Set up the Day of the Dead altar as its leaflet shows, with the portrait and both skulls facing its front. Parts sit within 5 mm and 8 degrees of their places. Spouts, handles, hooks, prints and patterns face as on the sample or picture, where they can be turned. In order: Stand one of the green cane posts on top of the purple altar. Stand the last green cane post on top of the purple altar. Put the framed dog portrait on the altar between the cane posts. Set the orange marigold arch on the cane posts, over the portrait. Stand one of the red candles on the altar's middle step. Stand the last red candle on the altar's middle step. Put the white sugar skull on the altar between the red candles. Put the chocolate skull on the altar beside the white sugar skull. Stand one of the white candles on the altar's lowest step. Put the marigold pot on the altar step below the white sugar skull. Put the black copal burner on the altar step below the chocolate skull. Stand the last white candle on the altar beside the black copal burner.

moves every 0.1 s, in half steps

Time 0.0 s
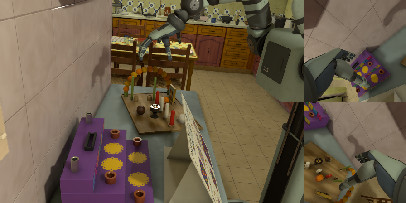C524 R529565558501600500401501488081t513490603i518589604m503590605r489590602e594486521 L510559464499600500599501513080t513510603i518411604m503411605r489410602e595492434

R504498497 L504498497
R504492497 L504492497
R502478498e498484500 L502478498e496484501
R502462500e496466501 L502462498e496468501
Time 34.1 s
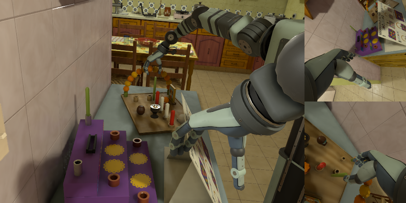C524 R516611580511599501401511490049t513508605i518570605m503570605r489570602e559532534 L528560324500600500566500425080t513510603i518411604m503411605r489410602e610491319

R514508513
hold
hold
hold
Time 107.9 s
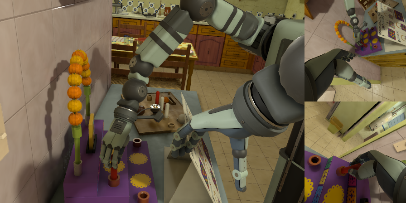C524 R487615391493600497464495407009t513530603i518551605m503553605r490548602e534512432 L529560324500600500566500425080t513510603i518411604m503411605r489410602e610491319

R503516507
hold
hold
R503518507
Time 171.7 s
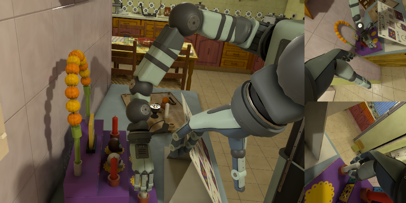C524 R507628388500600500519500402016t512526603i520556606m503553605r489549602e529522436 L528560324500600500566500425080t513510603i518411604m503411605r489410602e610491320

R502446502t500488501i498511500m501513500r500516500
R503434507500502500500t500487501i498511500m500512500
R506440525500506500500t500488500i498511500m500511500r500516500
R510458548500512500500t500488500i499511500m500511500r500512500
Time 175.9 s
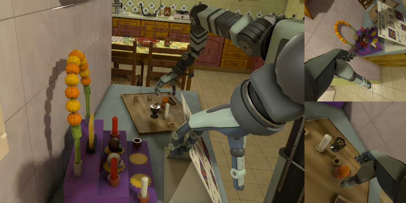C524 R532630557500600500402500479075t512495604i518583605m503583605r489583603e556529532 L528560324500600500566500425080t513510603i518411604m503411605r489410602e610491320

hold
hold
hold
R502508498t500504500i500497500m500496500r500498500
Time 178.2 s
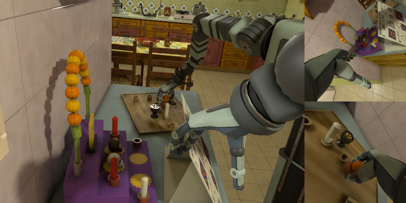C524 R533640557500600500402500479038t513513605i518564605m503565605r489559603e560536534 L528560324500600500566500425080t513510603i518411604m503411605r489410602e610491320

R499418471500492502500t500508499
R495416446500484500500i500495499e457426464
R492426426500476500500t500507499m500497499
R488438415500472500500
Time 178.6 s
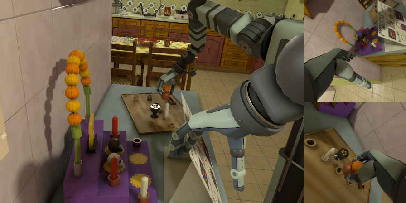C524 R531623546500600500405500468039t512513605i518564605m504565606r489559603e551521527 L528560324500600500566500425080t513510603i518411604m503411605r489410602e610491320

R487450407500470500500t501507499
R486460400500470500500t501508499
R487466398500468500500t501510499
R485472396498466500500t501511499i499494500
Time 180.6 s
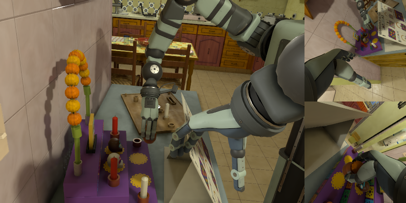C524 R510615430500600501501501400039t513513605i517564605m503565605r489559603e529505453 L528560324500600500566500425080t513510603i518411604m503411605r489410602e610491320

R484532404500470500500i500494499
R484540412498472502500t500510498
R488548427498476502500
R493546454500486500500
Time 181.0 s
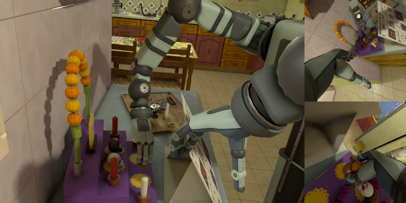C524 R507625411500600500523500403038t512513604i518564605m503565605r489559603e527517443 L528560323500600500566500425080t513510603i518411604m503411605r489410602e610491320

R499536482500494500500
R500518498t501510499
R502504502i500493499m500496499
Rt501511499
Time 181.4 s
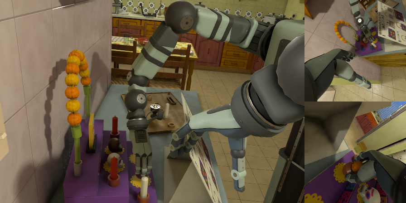C524 R506630408500600500526500403038t512513604i518564605m503565605r489559603e526522441 L528560324500600500566500425080t513510603i518411604m503411605r489410602e611491320

hold
hold
hold
R501498504t501509499i499494500m500497500
hold
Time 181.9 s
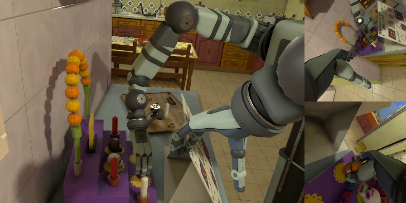C524 R506630408500600500526500403038t512513604i518564605m503565605r489559603e526522442 L528560324500600500566500425080t513510603i518411604m503411605r489410602e610491320

R499498504
Rt501508499i500495499m500497499
Rt501506499
Rt500505499i500496499m500498499
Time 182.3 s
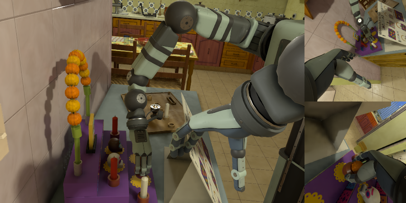C524 R506630409500600500526500403039t513513604i518564606m503565605r489559603e526523442 L528560324500600500566500425080t513510603i518411604m503411605r489410602e610491320

R502502502t500504500
R502510502498500498500t500508499i500496499
R502516502t501511499i500494499m500497500
R502516502498500498500t501513498
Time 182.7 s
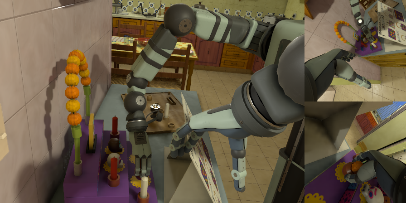C524 R506632409501600500526499403039t513513604i518564605m503565605r489559603e525525442 L528560324500600500566500425080t513510603i518411604m503411605r489410602e610491320

R502514500i500493499
R502512500t500511499
R502508502t500510499i499494499
Rt500509499
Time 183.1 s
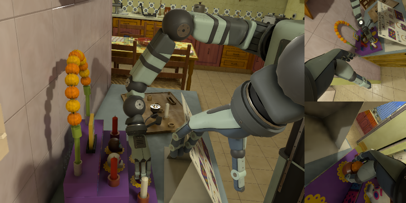C524 R506635409502600499526499403038t512513605i518564605m503565606r489559603e524528443 L528560324500600500566500425080t513510603i518411604m503411605r489410602e610491320

Rt501508499i499495499
Rt501507499
hold
Rt500504500i500497500m500499500
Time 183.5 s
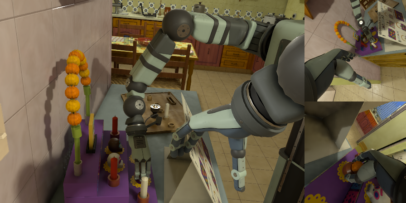C524 R506635409502600499526499403039t513513604i517564605m503565606r489559603e524528443 L528560324500600500566500425080t513510603i518411604m503411605r489410602e610491320

Rt500501500i500500501m500501500
R502498500t499500500i500501500r500501500
Rt500499500i500501500m500501500
Rm500501500r500502500
Rt500499500i500501500m500502500r500502500
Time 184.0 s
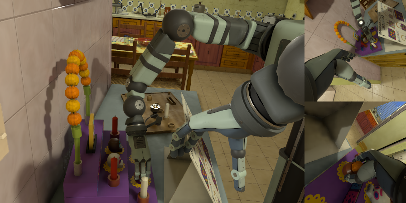C524 R506635409502600499526499403042t513511605i517566606m503566606r489560603e524528443 L528560324500600500566500425080t513510603i518411604m503411605r489410602e610491320

Rt500495500i500505500m500505500r500506500
Rt500493500i500508500m500508500r500511500
Rt500490500i500511500m500510500r500513500
Rt500490500i500511500m500511500r500514500
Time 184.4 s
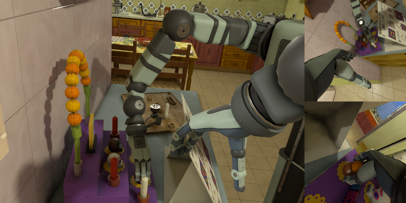C524 R506635409502600499526499403056t512505605i517573606m503574606r489570603e524528443 L528560324500600500566500425080t513510603i518411604m503411605r489410602e610491320

Rt500492500r500512499
hold
hold
hold
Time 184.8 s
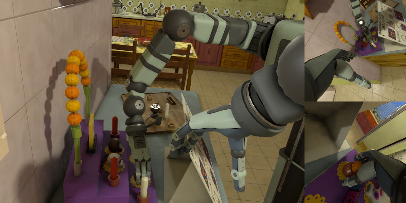C524 R506635409502600499526499403071t512497605i517581606m503581606r489582602e524528443 L528560324500600500566500425080t513510603i518411604m503411605r489410602e610491320

hold
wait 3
R502488502
R502472502
R504452503
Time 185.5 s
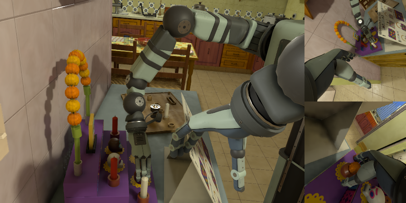C524 R506631409502600499525499403071t512497605i517581606m503581606r489582602e525526443 L528560324500600500566500425080t513510603i518411604m503411605r489410602e610491320

R504432503
R499430516500504500500
R495446542500508500500
R490464569500514500500
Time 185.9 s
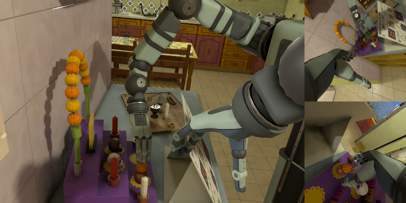C524 R505618414501600499521499402071t512497605i517581606m503581606r489582602e527513445 L528560323500600500566500425080t513510603i518411604m503411605r489410602e610491320

R486480593500520500500
R484490607500524500500
R488496609500524500500
R494500608500524500500
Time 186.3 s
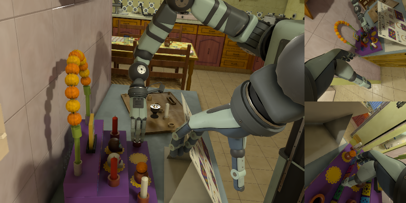C524 R502616438501600499503499400071t512497605i517581606m503581606r489582602e526509458 L528560324500600500566500425080t513510603i518411604m503411605r489410602e610491320

R496504609500524500500
R498506609500524500500
R502506610500524500500
R506508607500524500500
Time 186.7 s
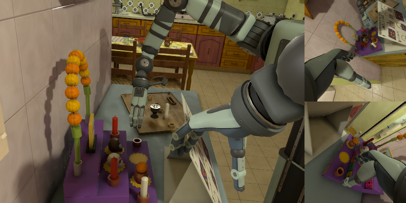C524 R502618462501600499484499401071t512497605i517581606m503581606r489582602e525510474 L528560324500600500566500425080t513510603i518411604m503411605r489410602e610491320

R509510605502524500500
R511510605502524500500
R515510606500524502500
R517512604500524502500
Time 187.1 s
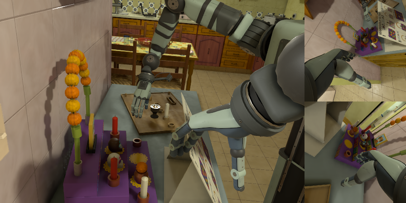C524 R504620486500600499466499406071t512497605i517581606m503581606r489582602e527513490 L528560324500600500566500425080t513510603i518411604m503411605r489410602e610491320

R521514605500524500500
R523516603500524500500
R527516604502526500500
R529518602502524500500
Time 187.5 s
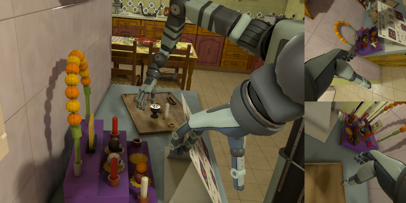C524 R510624509500600500449500414071t512497605i517581606m503581606r489582602e533518506 L528560324500600500566500425080t513510603i518411604m503411605r489410602e610491320

R532520601500524500500
R535524595500524500500
R534526589502522500500
R529526570502516500500
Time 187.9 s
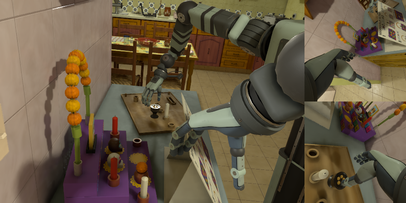C524 R517630530500600500435500424071t512497605i517581606m503581606r489582602e542526520 L528560324500600500566500425080t513510603i518411604m503411605r489410602e610491320

R521526546500510502500
R510518522500506502500
R505506507
hold
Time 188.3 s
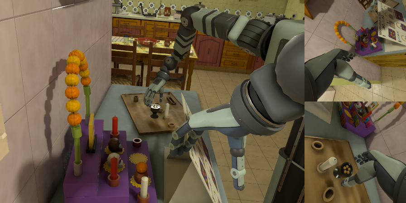C524 R519633534500600499432499426071t512497605i517581606m503581606r489582602e547531525 L528560324500600500566500425080t513510603i518411604m503411605r489410602e610491320

hold
R502498498
hold
hold
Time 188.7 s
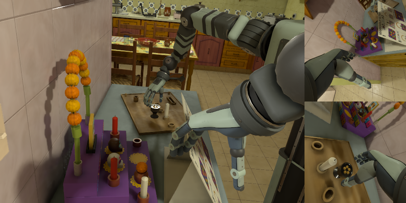C524 R519633534500600500433499426071t512497605i517581606m503581606r489582602e547531525 L528560324500600500566500425080t513510603i518411604m503411605r489410602e610491320

R503498496
hold
hold
R504498499
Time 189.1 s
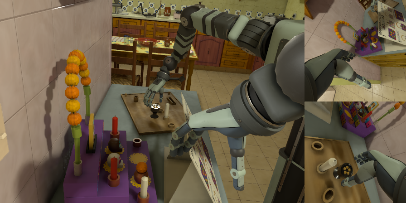C524 R519633534500600500433499426071t512497605i517581606m503581606r489582602e546531525 L528560324500600500566500425080t513510603i518411604m503411605r489410602e610491320

hold
Rt500501500m501499500r500497500
R504506501t500504500i500496500m501496500r500494500
R506516501t500508500i500493500m500492500r500491500
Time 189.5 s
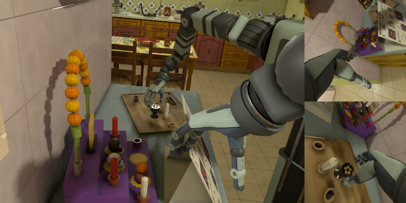C524 R519634534499600500433499426067t512499605i517579606m504579606r489578602e547532525 L528560324500600500566500425080t513510603i518411604m503411605r489410602e610491320

R506522501500500498500t500510500i500490500m500490500r500489500
R506524501t500510500i500490500m500489500r500489500
R504520499t500510500i500490500m500490500r500495500
R502516498t500503500i500497500m500495500r500496500
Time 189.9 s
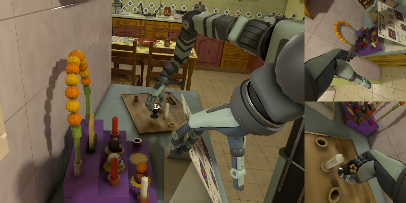C524 R520639534501600500432500426043t513511605i517567606m503567606r489567602e549535527 L528560324500600500566500425080t513510603i518411604m503411605r489410602e610491320

Rt500502500i500496500m500496500r500498500
Ri500498499m500499499r500495500
Rt500508499i500495499m500498499r500495500
Rt501514498i500493499m500497499
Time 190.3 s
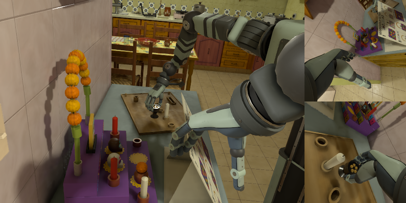C524 R520640534500600500433500426042t513511605i518566605m503566605r489562602e550536528 L528560324500600500566500425080t513510603i518411604m503411605r489410602e610491320

Rt501514498i500493499
Rt501514498i500490499m500494499r500498500
Rr500497500
Rt500512498
R502498498t500511498i499492499
Rt500510498i499493499m500496499
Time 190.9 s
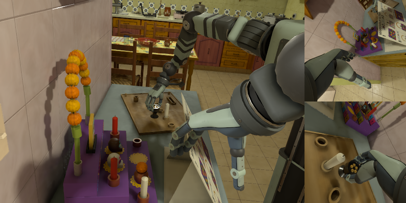C524 R520640534500600500433500426040t513512604i518565605m503564605r489558602e550536528 L528560324500600500566500425080t513510603i518411604m503411605r489410602e610491320

R504496499t500509499i499495499
R504482499t500508499
R501464496m501497500
R498444477500494500500
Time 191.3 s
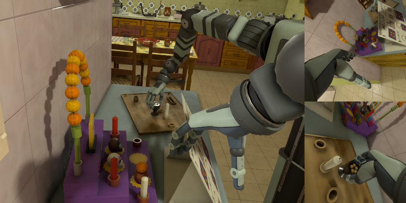C524 R519635533501600500433500426041t512511604i517565605m503565605r489558602e547533526 L528560324500600500566500425080t513510603i518411604m503411605r489410602e610491320

R496430453502486500500
R492434428502480502500
R491448411500474500500
R490462403500472500500
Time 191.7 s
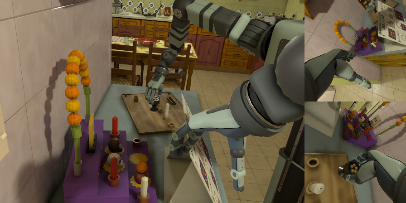C524 R517622517500600501446500416041t512511604i517565605m504565606r489558602e537521513 L528560324500600500566500425080t513510603i518411604m503411605r489410602e610491320

R487470398500470500500
R487478396500470500500
R487482394500470500500
R487486394500470500500i500495500m500497499
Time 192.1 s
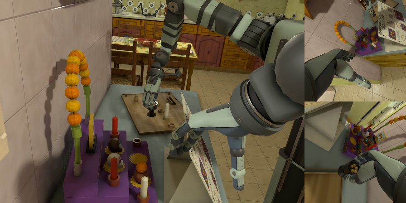C524 R513618494500600501467501406041t512511604i517565605m504565606r489558602e529514496 L528560324500600500566500425080t513510603i518411604m503411605r489410602e610491320

R487490394498470500500
R487492394498470500500
R487494396500470500500
R487498396500470500500t501507499
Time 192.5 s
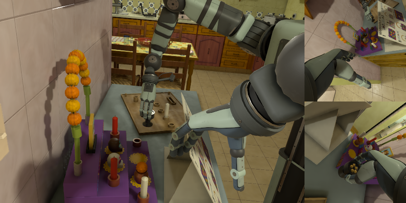C524 R509618470500600500490500401041t512511604i518565606m503565605r489558602e525511479 L528560324500600500566500425080t513510603i518411604m503411605r489410602e610491320

R485502396500470500500i500496499
R485506396500470500500
R487510398500470500500
R486514402500472500500t500509499i500495499
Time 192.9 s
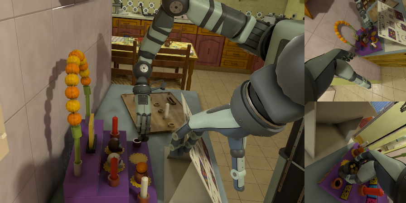C524 R505620447501600500513500401041t513511604i518565605m503565605r489558602e524513463 L528560324500600500566500425080t513510603i518411604m503411605r489410602e610491320

R488520415500476502500t500510499
R493524444500484502500i500494499
R496526473500492500500m500496499
R499516492
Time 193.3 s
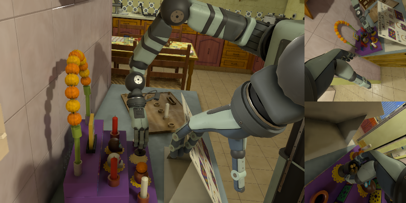C524 R504626436501600501524500403041t513511604i518565605m503565605r489558602e523519455 L528560324500600500566500425080t513510603i518411604m503411605r489410602e610491320

hold
hold
hold
hold
hold
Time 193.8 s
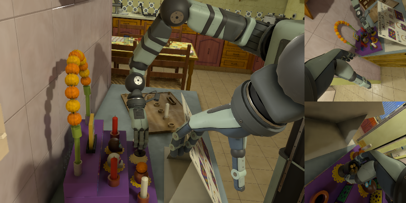C524 R504626436500600500523500403041t513511604i518565605m503565605r489558602e523520455 L528560324500600500566500425080t513510603i518411604m503411605r489410602e610491320

hold
R502496502
hold
R502498502
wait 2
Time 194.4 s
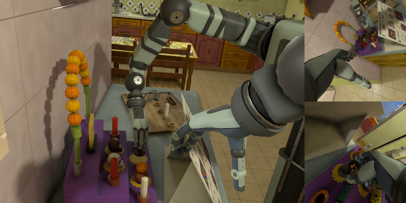C524 R503626436500600500523500403041t513511604i518565605m503565605r489558602e523520456 L528560324500600500566500425080t513510603i518411604m503411605r489410602e610491320

R500506500498500502500
R498514500
R500518500498500502500
R500520500
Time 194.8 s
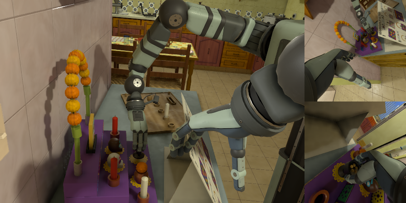C524 R503629436500600499523499403041t513511604i518565605m503565605r489558602e522522456 L528560324500600500566500425080t513510603i518411604m503411605r489410602e610491320

R502516500
R502512500
hold
R502502500
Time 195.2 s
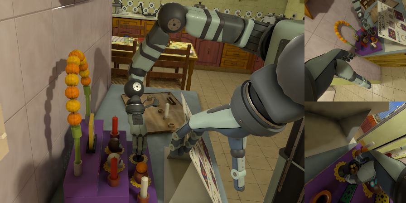C524 R503632436499600499523499403040t513511604i518565605m503564605r489558602e521525457 L528560324500600500566500425080t513510603i518411604m503411605r489410602e610491320

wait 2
Rt501507500i499496500m500497500
Rt500502500i500499500m500499500
Rt500499500i500501500m500501500
Rr500501500
Ri500501500m500501500r500502500
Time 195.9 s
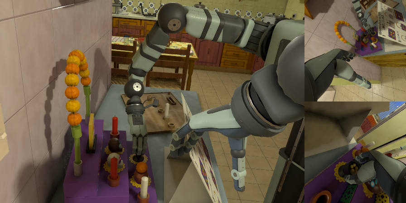C524 R503632436499600499523499403043t513510604i518566605m503565605r489558602e521525457 L528560324500600500566500425080t513510603i518411604m503411605r489410602e610491320

Rt500499500i500501500m500501500
Rt500497500i500503500m500503500r500504500
Rt500493500i500507500m500508500r500509500
Rt500494500i500508500m500508500r500512500
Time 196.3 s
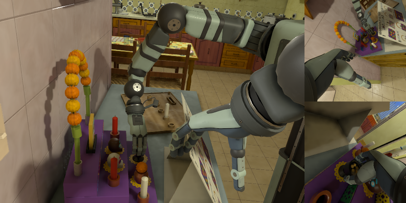C524 R503632436499600499523499403049t513507604i518569605m503568605r489563602e521525457 L528560324500600500566500425080t513510603i518411604m503411605r489410602e610491320

Rt500497500r500512500
hold
hold
hold
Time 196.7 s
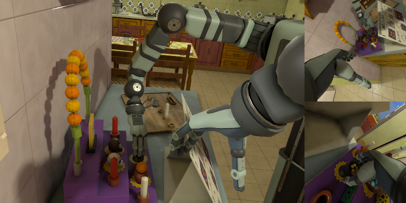C524 R503632436499600499523499403058t513504604i518575605m503574605r489575602e521525457 L528560324500600500566500425080t513510603i518411604m503411605r489410602e610491320

hold
R502496500
hold
R502496500
R504484503
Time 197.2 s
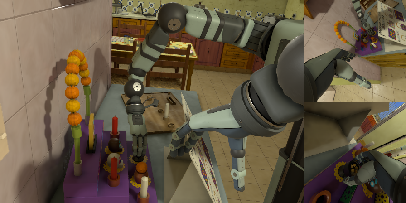C524 R503632436499600499523499403058t513504604i518575605m503574605r489575602e521525457 L528560324500600500566500425080t513510603i518411604m503411605r489410602e610491320

R503466505
R509452518500504500500
R516448539500510500500
R523458567500518500500
